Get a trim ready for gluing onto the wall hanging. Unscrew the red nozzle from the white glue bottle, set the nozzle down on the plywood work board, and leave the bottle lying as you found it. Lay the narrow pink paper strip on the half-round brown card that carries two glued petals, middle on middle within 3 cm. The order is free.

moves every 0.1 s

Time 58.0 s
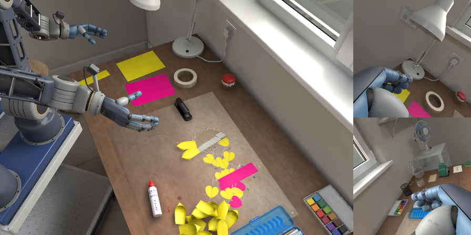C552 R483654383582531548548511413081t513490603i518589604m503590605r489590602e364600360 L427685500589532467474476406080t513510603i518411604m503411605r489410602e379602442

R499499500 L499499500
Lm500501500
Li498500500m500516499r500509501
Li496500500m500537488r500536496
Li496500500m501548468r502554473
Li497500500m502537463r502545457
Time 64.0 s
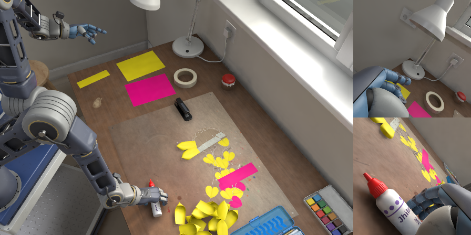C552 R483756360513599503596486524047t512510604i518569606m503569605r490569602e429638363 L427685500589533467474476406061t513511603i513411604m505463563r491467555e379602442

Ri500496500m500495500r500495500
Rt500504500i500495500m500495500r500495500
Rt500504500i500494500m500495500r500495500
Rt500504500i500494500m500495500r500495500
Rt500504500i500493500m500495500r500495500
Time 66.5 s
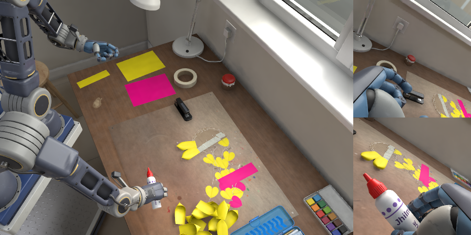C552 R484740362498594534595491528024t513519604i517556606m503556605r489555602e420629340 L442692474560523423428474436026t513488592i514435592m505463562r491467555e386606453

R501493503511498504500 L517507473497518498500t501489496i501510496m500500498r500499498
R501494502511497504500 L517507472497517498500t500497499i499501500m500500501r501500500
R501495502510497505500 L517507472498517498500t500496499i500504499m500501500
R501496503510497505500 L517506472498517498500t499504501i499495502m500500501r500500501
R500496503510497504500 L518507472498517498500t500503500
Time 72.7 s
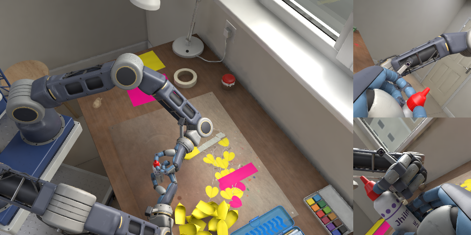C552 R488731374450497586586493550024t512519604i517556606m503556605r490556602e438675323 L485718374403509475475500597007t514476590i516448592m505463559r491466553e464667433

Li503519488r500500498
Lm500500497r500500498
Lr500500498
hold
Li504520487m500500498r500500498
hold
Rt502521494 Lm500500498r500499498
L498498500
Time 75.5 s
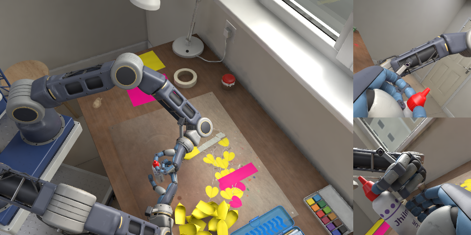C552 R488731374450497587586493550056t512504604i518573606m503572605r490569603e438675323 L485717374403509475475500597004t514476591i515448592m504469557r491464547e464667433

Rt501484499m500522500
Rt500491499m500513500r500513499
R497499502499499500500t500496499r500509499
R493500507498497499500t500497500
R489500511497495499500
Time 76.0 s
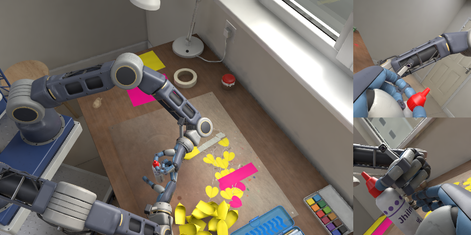C552 R486732377447499585585493553081t513490603i518589604m503590605r490589603e438674323 L485717374403509475475500597004t514475591i515448592m504469557r491464547e464667433

R487500512497494499500t500499500
R487500513496493499500
R487501513496493499500
R488500512497495499500
R492499507498497500500
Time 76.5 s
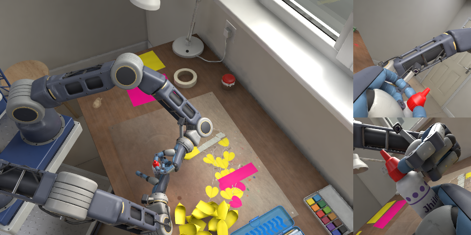C552 R480732383438505579578496562081t513489603i518589604m503590605r490590603e439670328 L485717374403509475475500597004t514476591i515448592m504469557r491464547e464667433

R497499502
hold
hold
Rt500502501i500497501m500499500r500499500
Rt501507501i500495501m500491501r500495501
Ri501491502r499491502
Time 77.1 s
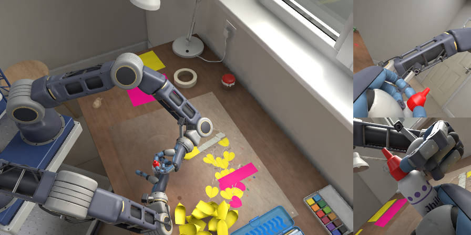C552 R479733383438505578578496562081t513492604i518586605m503585606r490587603e439670329 L485717374403509475475500597004t514476591i515448592m504469557r491464547e464667433

Rt501501500i502491502m499492501r496491502
Rt500497500i503491502m499491500r497491501
Rt500497500i503491501m500491500r498491501
Rt500497500i502491501m501491500r499491501
Ri501491500m501491499r500491500
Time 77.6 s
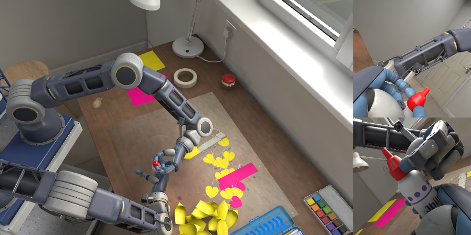C552 R480733383438505578578496562069t514492604i521573607m503573606r486574605e439670329 L485717374403509475475500597004t514476591i515448592m504469557r491464547e464667433

Rt500502500i500491500m501492499r501491500
Rt500505501i499491500m501492499r501491499
Rt501507501i499491499m501492498r501491499
Rt501508501i499491499m500492498r501492499
Rt501508500i499492499m500492498r501492498
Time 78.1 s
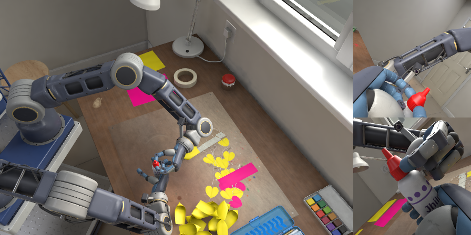C552 R480733383438505578578496562047t515499605i521558606m504559604r487559604e439670329 L485717374403509475475500597004t514476591i515448592m504469557r491464547e464667433

Ri497496499m499496501r502498499
Rt500505499i498493498m499495500r501492498
Ri499492498m500492497r501492497
Ri500492498m501492497
Ri500492497m501493496r501492497
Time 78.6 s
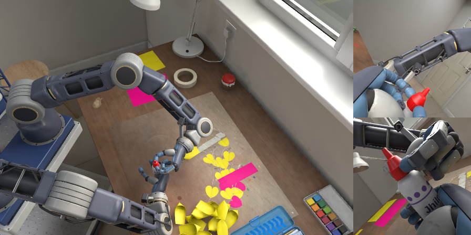C552 R480733383438505578578496562030t515506604i519547604m504549601r489549600e439670329 L485717374403509475475500597004t514476591i515448592m504469557r491464547e464667433

Ri499492497m500493496r501493497
Ri499492497m500493496r501493496
Ri499493496m500493495r501493496
Ri499493496m500494495r501493496
Ri499493495m500494495r501493496
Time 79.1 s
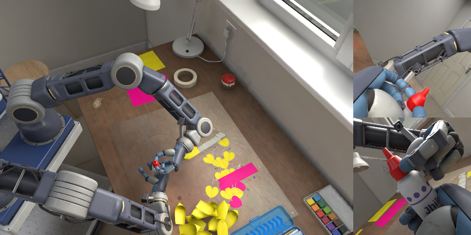C552 R480733383438505578578496562020t515506604i517536598m504539594r491538595e439670329 L485717374403509475475500597004t514475591i515448592m504469557r491464547e464667433

Ri499493496m500494495r501494495
Ri499493495m500494494r501494495
Ri499494495m500495495r501494495
Ri499494495m500495495r501494495
Ri500499498m501495494r501495495
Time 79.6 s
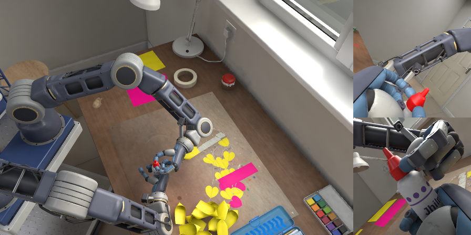C552 R480733383438505578578496562011t515506604i516527591m504531586r492529587e439670329 L485717374403509475475500597004t514475591i515448593m504469557r491464547e464667433

Ri500500498m500495494r501495494
Ri500502500m500496494r500495494 L499499501500500500500
Ri500501500m500496494r500495494
Rm500496494r500496494 L499499500
Rm500497494r501496494
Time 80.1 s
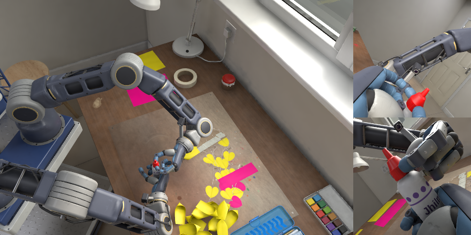C552 R480733383438505578578496562009t515505604i516529591m504524577r493522578e439670329 L485717374403509476475500597004t514475591i515448593m504469557r491464547e464667433

Rm500498494r501497494
Ri500500499r501498495
Rm500500496r500498495
Rm500500497r500498494
Rm500500497r500498494
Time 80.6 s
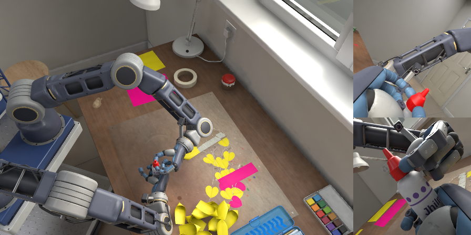C552 R480733383438505578578496562008t515505604i516529590m504523570r493518570e439670329 L485717374403509476475500597004t513475591i515448593m504469557r491464547e464667433

Rm500500497r500499495
Rm500501497r499500497
Ri500499498r499503501
Ri500498497m500501498r500503501
Ri500498497m501501498r500504501
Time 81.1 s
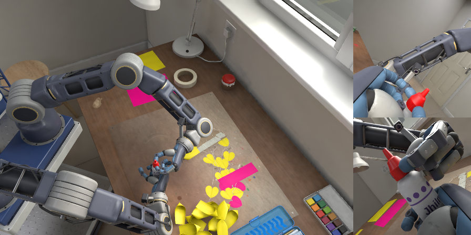C552 R480733383438505578578496562008t515505604i516528588m504524567r493520568e439670329 L485717374403509475475500597004t513475591i515448593m504469557r491464547e464667433

Ri500498497m501501498r501503500
Ri500498497m501501498r501501498
Ri500498497m501501498r501500496
Ri499499497m500501498r500499495
Ri499499497r499498494
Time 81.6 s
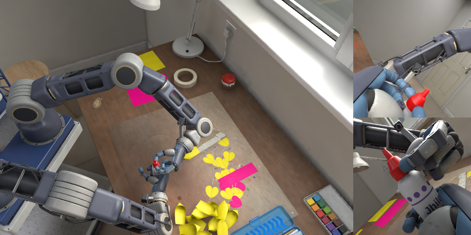C552 R479733383438505578578496562007t515505604i516525584m505525565r494522563e439670329 L485717374403509475475500597004t513475591i515448593m504469557r491464547e464667433

Rr498498494
Ri500500499r498499494
hold
hold
Rt501505500i500500498m500501497r501502499
Rt502516501r501502500
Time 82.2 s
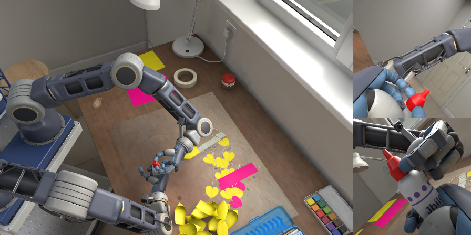C552 R480733383438505578578496562007t515506604i515525582m505525564r492521558e439670329 L485717374403509475475500597004t513475591i515448593m504469557r491464547e464667433

Rt502516501m500501498
Rt502516500
Rt502519495r500501499
Rt502520494
Rt503519493
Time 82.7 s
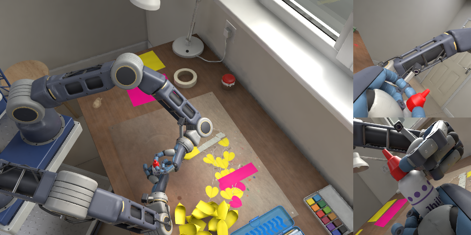C552 R479733383438505578578496562000t517527603i516527581m505526564r493523559e439670329 L485717374403509475475500597004t513475591i515448593m504469557r491464547e464667433

Rt503519492
Rt503518491r500500498
Rt503518491i500497498
Rt503517491
hold
Rt498499500i500496495
Rt496486502i499496494
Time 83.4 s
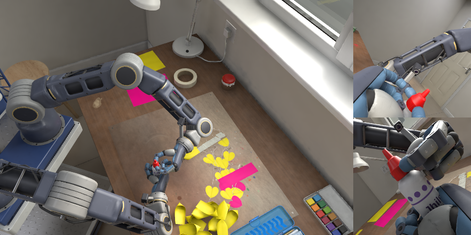C552 R479733383438505578578496562000t519532599i516529580m505526564r492522559e439670329 L485717374403509475475500597004t513475591i515448593m504469557r491464547e464667433

Rt492482504
Rt492481504i500497495
Rt496490502i500498496
Rt500499500i500498495
Rt502503499i500498495
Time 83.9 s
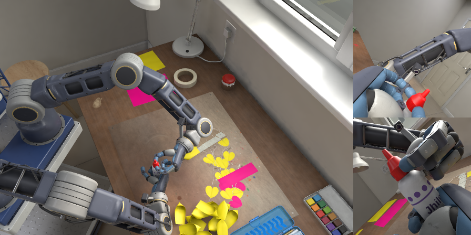C552 R479733383438505578578496562000t512515603i516524572m505526563r492522558e439670329 L485717374403509475475500597004t513475591i515448593m504469557r491464547e464667433

hold
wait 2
Rt496507500i500502500m499501498r500503501
Rt496512500
Rt498516498
Rt501517497
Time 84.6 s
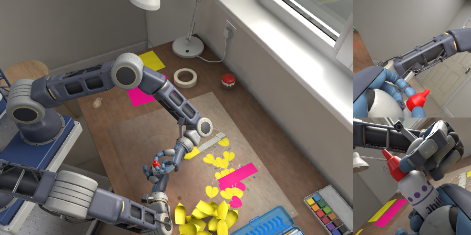C552 R479733383438505578578496562000t509526602i516526571m504526563r492524560e439670329 L485717374403509476475500597004t513475591i515448593m504469557r491464547e464667433

Rt502518494
Rt503517493i500500499r500501499
Rt504517492i500500499
Rt504516492m500500498
Rt504515492i500500499
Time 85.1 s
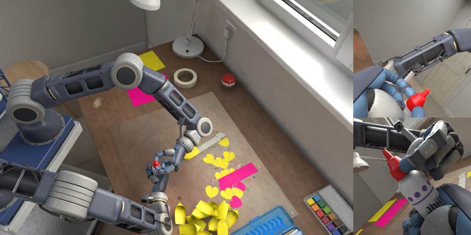C552 R479733383438505578578496562000t510539597i516528570m504528564r492524560e439670329 L485717374403509476475500597004t513475591i515448593m504469557r491464547e464667433

Rt504515492
hold
hold
R501499501500505499500 L498499501499492500500
R502499502501511499500 L498499501499485501500
R502499503501513500500 L498499501499482501500
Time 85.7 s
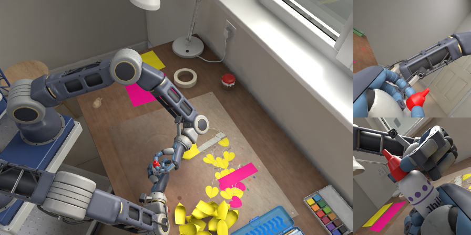C552 R480733384444505583583495556000t511542595i517530570m504528563r492524560e438669327 L485717374407508465465501594003t513474589i515447594m504469557r491464547e462664437

R502499503501513500500 L498500500499482501500
R502498503501513499500 L497499500498481501500
R502498503501513499500m500499499 L497499500498482500500
R501499502500508500500 L498499500499489500500
hold
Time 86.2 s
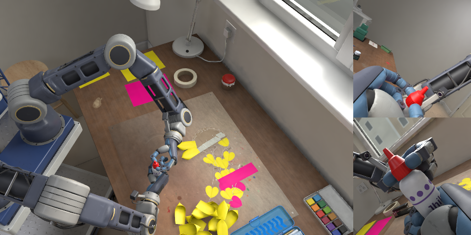C552 R482732385463503593593493537000t511542595i517530570m504528563r492524560e436666324 L485717373420506440440502580003t513472586i515445596m504469557r491464547e458658446

hold
Lt503486495
R499499502500501500500 L499499499500499500500
R500498502501505500500 L499499499499494500500
R501498503501508499500 L499499499498488500500t503486496
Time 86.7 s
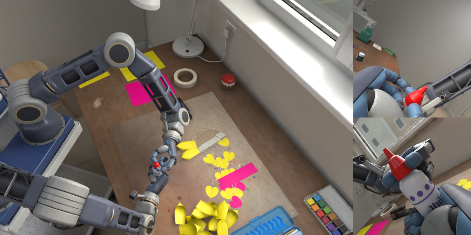C552 R483732385468502595594494532000t511542595i517530570m504528563r492524560e436665323 L485717373425505434434502575002t513472585i515444596m504469557r491464547e457657447

R501498503500510499500e496498492 L499499500498486500500
R501499502500510499500 L498499500499487500500
R501498502500506500500 L498499498499492500500
hold
R500499500 L497500499t502493500
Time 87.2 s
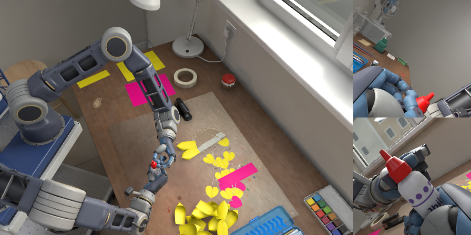C552 R484732386479502598597492522000t511542595i517530570m504528564r492525560e434665321 L486717373436503423423503564000t515462581i516454591m504469557r491464547e454655452

Lt501498502i503513488
Lt500499502i502511492
Lt500500501i501504498
Lt500502501i500499500
Lt499505501i499497500
Lt499505500i499495500
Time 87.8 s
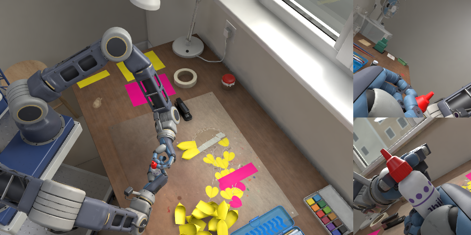C552 R484732386479502598597492521000t511542595i517530570m504528564r492525560e434665321 L485717373436503423423503564000t515462581i516451592m504469557r491464547e454655452

Lt498518508i498485500m500498503r500501503
Lt498522508i497484499m501497503r500502505
Lt498524509i497485499r500502506
Lt499518504i499496499m501497502r500501505
Lt501502501i500502500m500497502
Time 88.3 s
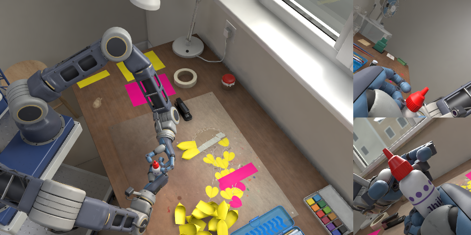C552 R484732386478502598597493522000t511542595i517530570m504529564r492525560e434665321 L485717373436503423423503564026t513489591i513435591m506465561r492466554e454655452

Lt502495500r500500502
Li500503501
Rm500499499 Lt500496500m500499502
hold
hold
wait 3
